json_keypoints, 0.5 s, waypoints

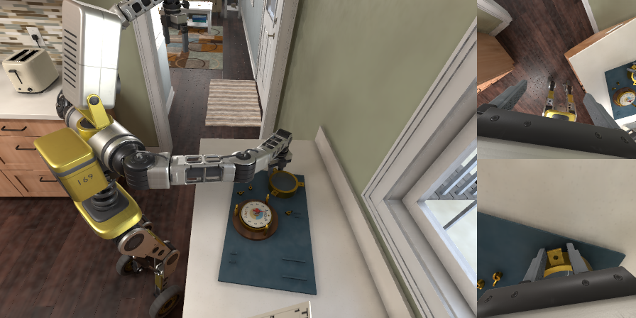R 568 -380 26, 0 0 -100, 91 -42 0, 40. L 487 154 465, 0 0 -100, 0 -100 0, 110. Base. Camera -151 -737 846, 56 45 -69, 67 -74 6
{"right": {"points": [568.6, -380.2, 146.1, 541.2, -368.0, 26.1, 595.6, -392.9, 26.1]}, "left": {"points": [486.7, 154.1, 585.0, 486.9, 89.0, 465.1, 486.8, 219.0, 465.0]}, "base": [0.0, 0.0, 0.000]}

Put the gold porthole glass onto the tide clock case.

{"right": {"points": [568.6, -380.2, 144.1, 554.4, -374.1, 24.1, 582.4, -386.9, 24.1]}, "left": {"points": [486.6, 154.2, 585.1, 486.8, 89.1, 465.1, 486.7, 219.1, 465.0]}}
